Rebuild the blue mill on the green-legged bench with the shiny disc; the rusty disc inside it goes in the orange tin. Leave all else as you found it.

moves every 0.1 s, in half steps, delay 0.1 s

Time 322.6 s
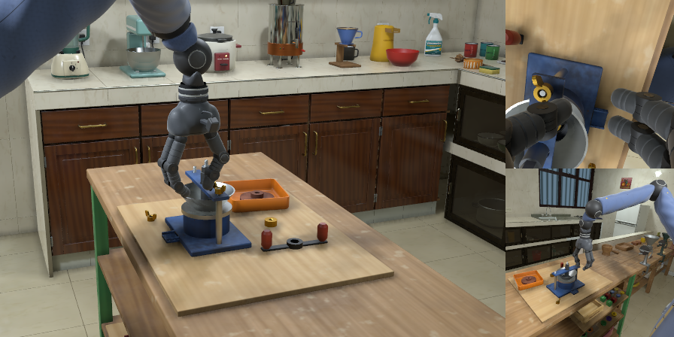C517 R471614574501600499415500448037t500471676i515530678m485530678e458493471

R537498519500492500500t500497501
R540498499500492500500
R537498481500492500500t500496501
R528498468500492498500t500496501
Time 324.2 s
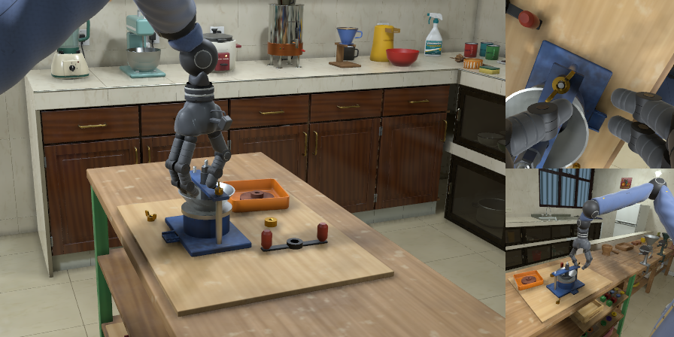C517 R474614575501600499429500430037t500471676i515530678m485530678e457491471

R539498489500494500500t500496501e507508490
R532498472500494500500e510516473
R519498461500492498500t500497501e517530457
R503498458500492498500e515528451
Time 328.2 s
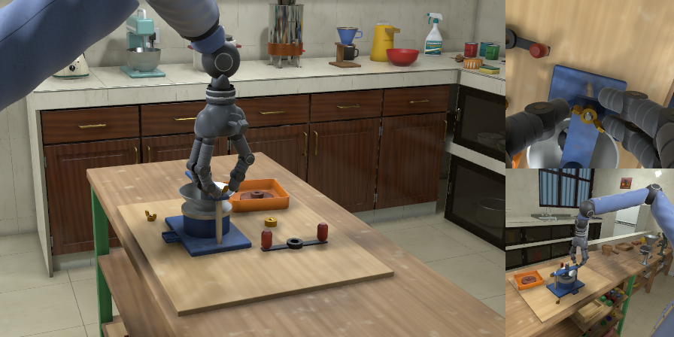C517 R484615573500600499412499453029t500470676i515519677m485525679e462499470

R492498501500594500500i500487495m500480492e515522493
R490496501500592500500t500516495i500489497m500482494e515522493
R490496501500592502500t500509498i500495500m500485496e515522493
R492496501500586502500t500502501i500501502m500491498e506510496
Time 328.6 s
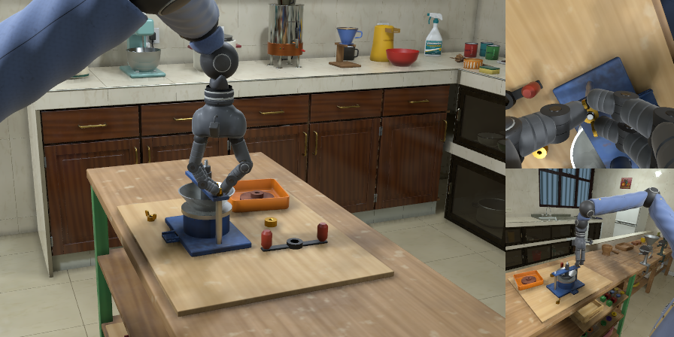C517 R482615574499600499405499531002t500486672i515505672m485516676e466504468

R492496503500570500500t500504500i500502502m500489497e494490504
R492498503500556500500t500508497i500499500m500486495e494490504
R494500502500546500500t500512495i500496498m500484494
R496500502500532500500t500516493i500494497m500482493
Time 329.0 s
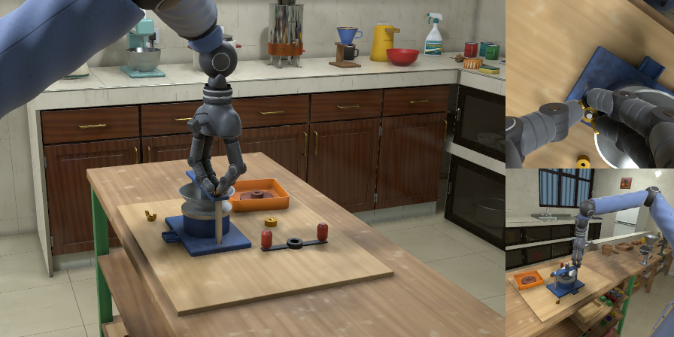C517 R482615574499600499428500569005t500483674i515505673m485517677e465502469

R496500502500516500500t500518492i500494497m500480492
Rt500517492
Rt500518492i500495499m500477491
Ri500496499m500478491
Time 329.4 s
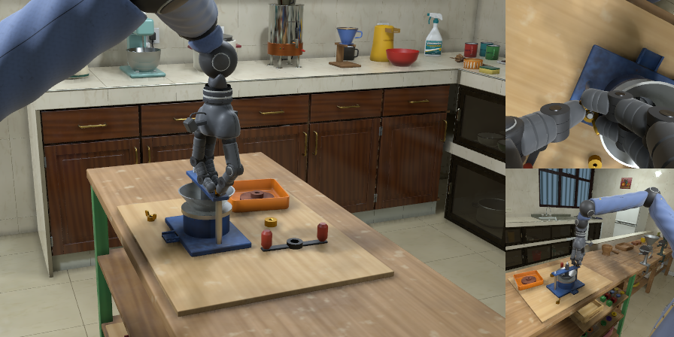C517 R482615574499600499432500574002t500484674i515501671m485517677e465503469

R496500500500488500500t500510496i500498499m500488495
R498500498500456500500t500501500i500501500m500499500
R498488498500448500500t500499500i500502500m500502500e490486499
R498466498500470498500t500497500i500502499m500504500
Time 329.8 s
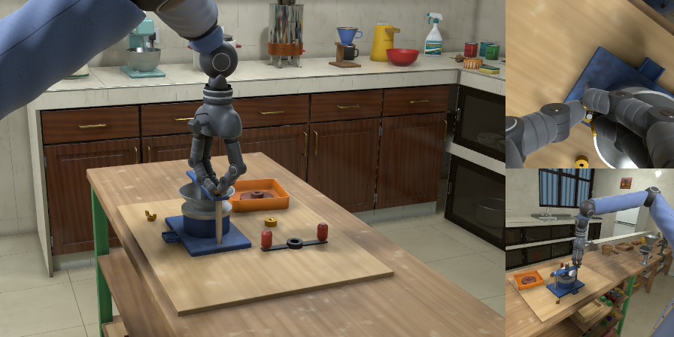C517 R482614574498600499416499554003t500484674i515504672m485515677e464501469

R494450504500488498500i500500499
R485444513500490500500t500497501i500509502m500504500
R470454530500486500500t500497502i500513505m500503501
R448472553500480500500t500497502i500514505e487476545
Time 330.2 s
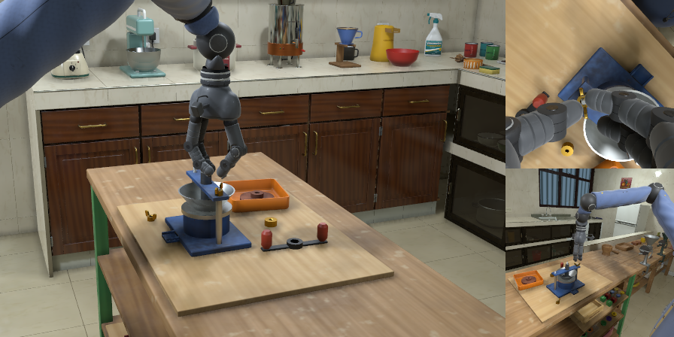C517 R480604575499600500412499547009t500481674i515507672m485519677e461497469

R433492569498476500500t500497502i500510504
R427508575500474500500i500507502
R425524575500472500500i500504502
R427534571500472500500t500499500m500501500e503506572
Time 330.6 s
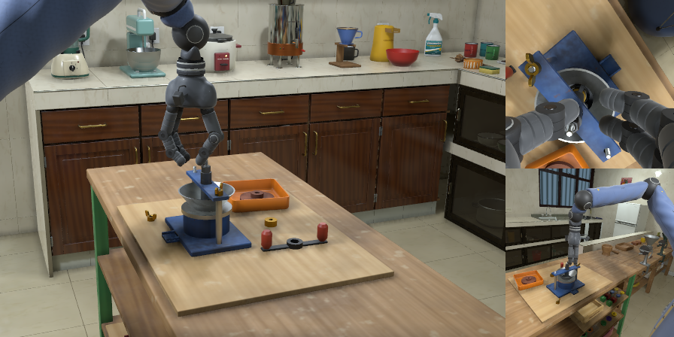C517 R463605592500600498404500527020t500478676i515520677m485521678e459493486

R427540571502474500500e503510574
R427546571502474500500e507516575
R433552565502472502500e509522575
R438562562502472502500
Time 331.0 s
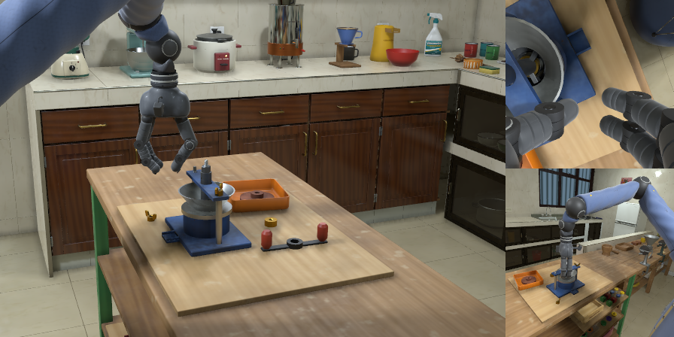C517 R448616607500600498400500506022t500477676i515521678m485522678e459494504

R444568556502474500500
R453574547502474500500
R464570534502478500500
R481556517502484500500e510528535
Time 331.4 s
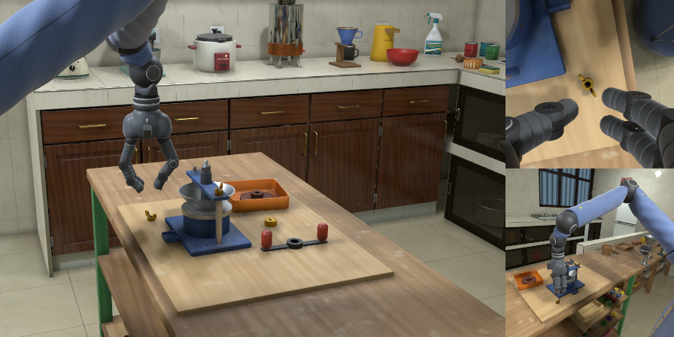C517 R438630617500600498401499489022t500477676i515521678m485522678e460500517

R491534507502490500500e507518517
R496514502
hold
hold
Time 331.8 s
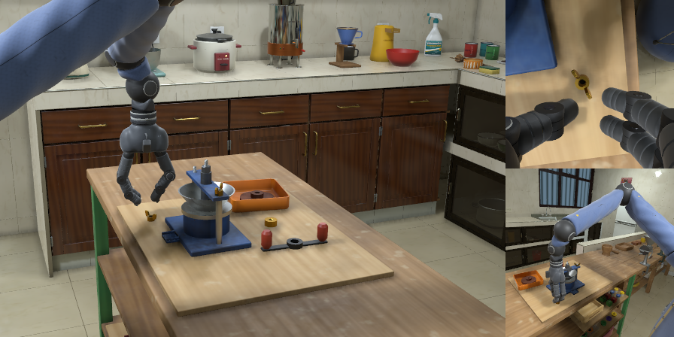C517 R437637618500600499402499483022t500477676i515521678m485522678e461504522

hold
R498510504500510500500t500503500i500496500m500497500
R499520508500520500500t500504500i500494500m500495500
R500528506500516500500t500504500
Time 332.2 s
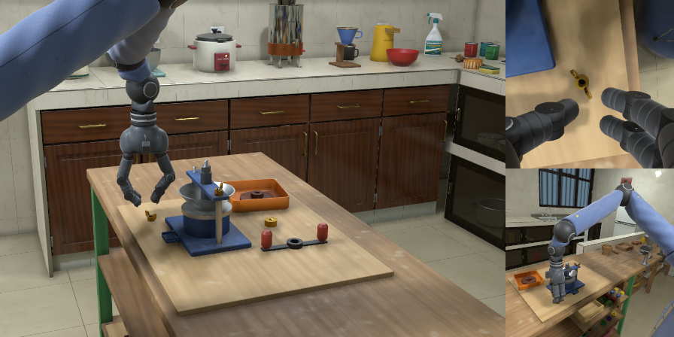C517 R437639619499600499401499488019t500478676i515520678m485521678e462505522

R498530504t500504500i500494500m500495500
R496526502500502498500t500504500i500494500m500495500
R496520500t500504500i500494500m500495500
R498510500t500504500i500494499m500495500
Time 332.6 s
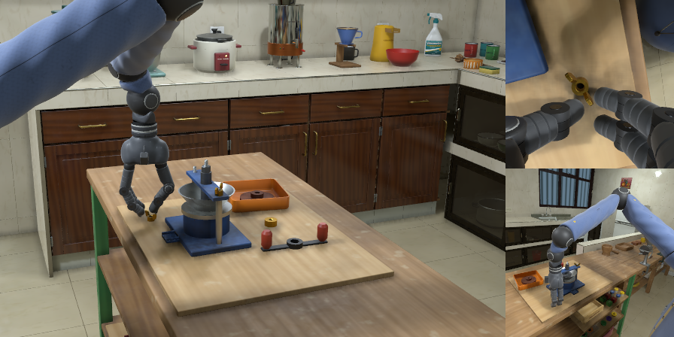C517 R437646619500600499400500493006t500484676i515512678m485514678e464511525

Rt500504500i500495499m500495500
Rt500504500m500495500
Rt500504500i500498500m500495500
Rt500504500
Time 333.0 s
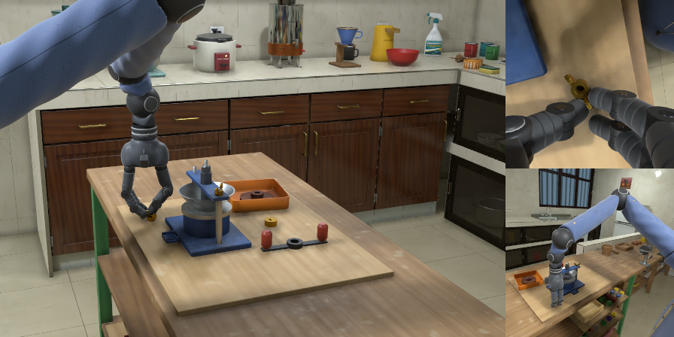C517 R437646619500600499400500493000t500488676i515508678m485508678e465511525

Rt500501499i500498499m500499499
Rt500504498i500495498m500497498
Rt500507496i500492496m500495497
hold
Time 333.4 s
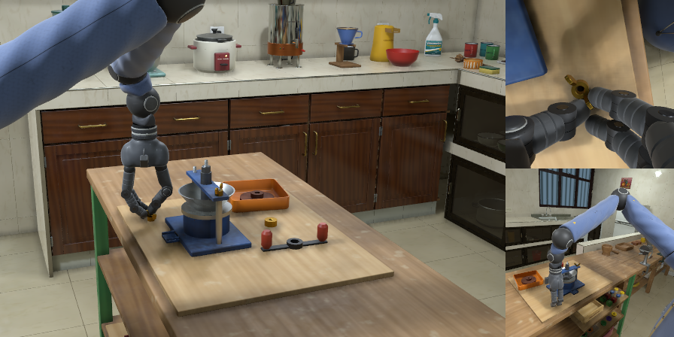C517 R437646619500600499400500493000t500490676i515507678m485505677e465511525

R498496502t500507497i500492497m500496499
R498490502m500497499
R498480500
R500464500500506500500e491480491
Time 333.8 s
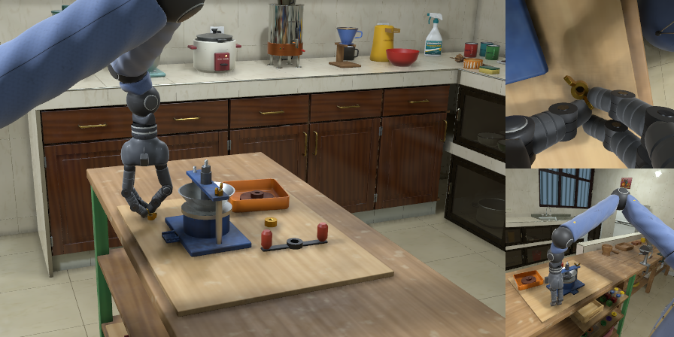C517 R437644619500600499400500493000t500490675i515507678m485504676e464510524

R502454500498510500500
R500468502m500497499
R500486502500502500500
hold
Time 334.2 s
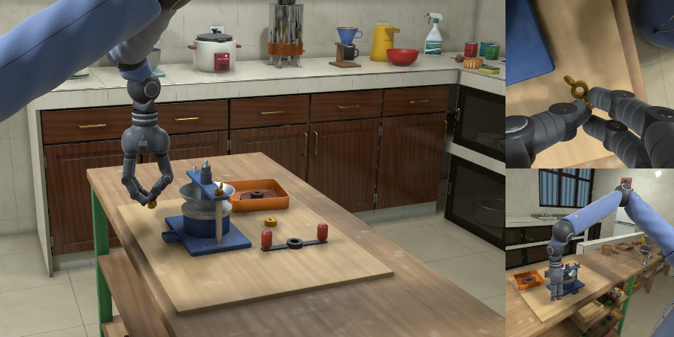C517 R438638620500600499400500498000t500490675i515507678m485504676e462506523

hold
hold
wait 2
R496500500i500492497
hold
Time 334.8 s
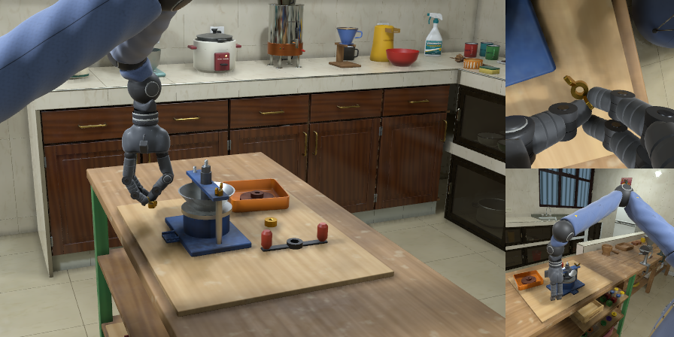C517 R438638619500600499400500498000t500490675i515507678m485503676e462506522

hold
hold
R498486500500502500500t500507497
R502472500498506500500
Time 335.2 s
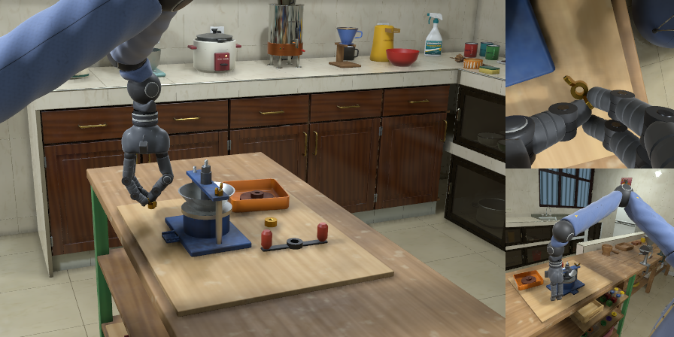C517 R438637619500600499400500499000t500490676i515507678m485503676e462506522

R510454501498512502500
R518438501498516502500
R534426500496520502500e483470481
R546422501496524504500e481470485
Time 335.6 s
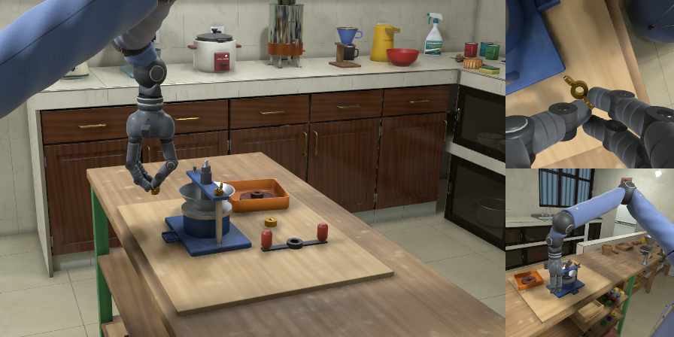C517 R443625619498600497401498511000t500490676i515507678m485503676e460501518

R556426502496524504500
R562432500496522502500
R564438500494522500500
R562444500494522500500
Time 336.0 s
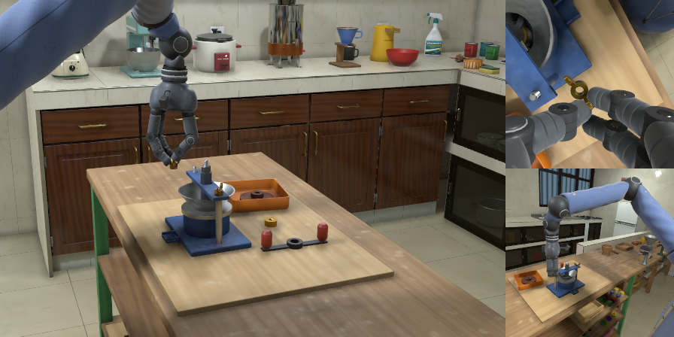C517 R457609619495600495404497528000t500490676i515507678m485503676e457496515

R552456502496518500500
R538468501496512500500e489490511
R520482499e491492511
Re498498506
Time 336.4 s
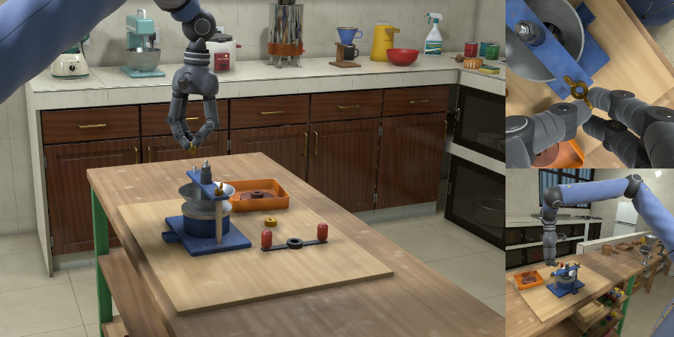C517 R466602619494600493408497538000t500490676i515507678m485503676e454493516

hold
hold
R496508502i500491496
R496518502500502500500
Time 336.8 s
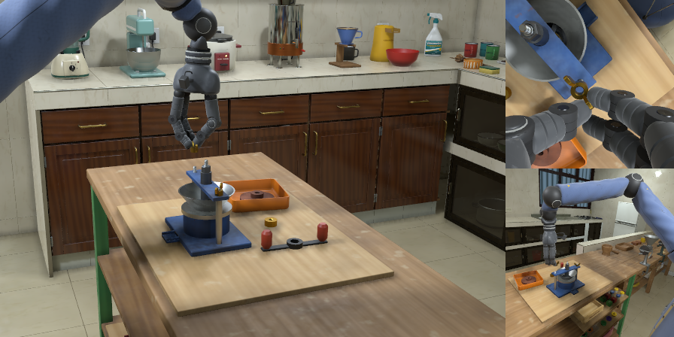C517 R466603619494600493407497538000t500490676i515506678m485503676e454493517

R498526502
R498528502
R496524500
R496516500
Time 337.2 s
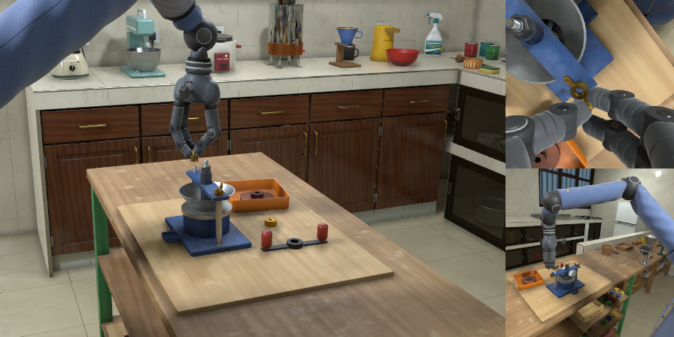C517 R466610619494600493408497539000t500490676i515506678m485503676e458497517

R498510502
R498510502
R496510500
R496508500
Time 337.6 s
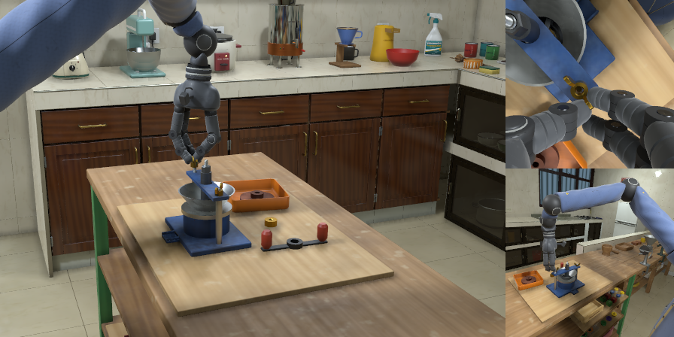C517 R466612619494600493408497539000t500490676i515506678m485503676e458498517

R498506502
R496504502
R496502500
Rt500507498
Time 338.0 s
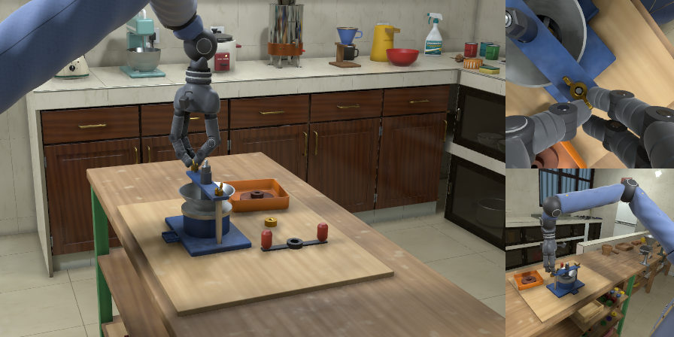C517 R466614619494600493408497538000t500490676i515506678m485503676e459500517

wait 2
Rt500503498i500496498m500498499
Rt500500499i500499500m500499500
Rt500498500i500501500m500502500
Rt500497500i500503500m500503500
Rt500496500i500504500m500505500
Rt500491501i500511500m500511501
Rt500480501i500518500m500519501
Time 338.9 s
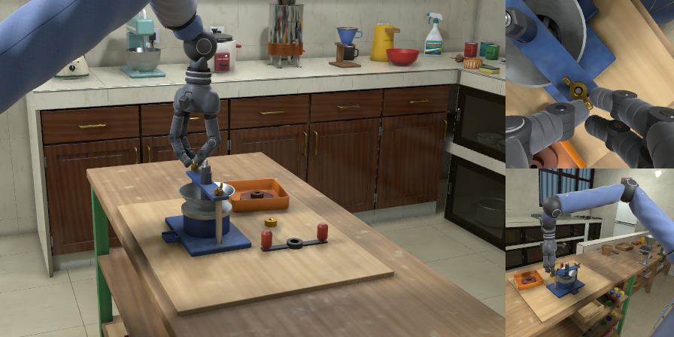C517 R466614619494600493408497538000t500488675i515509678m485507676e459500517

Rt500473500i500520500m500521501
R498498502t500478500i500514500m500516501
Rt500495500
Rt500504500
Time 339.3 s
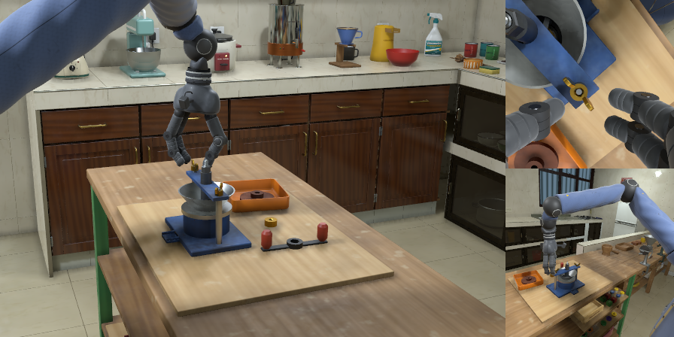C517 R466614619494600493408497538045t500461676i515530678m485529678e459500517

Rm500502500
Rt500504500
hold
R493496489504498496500e502496478
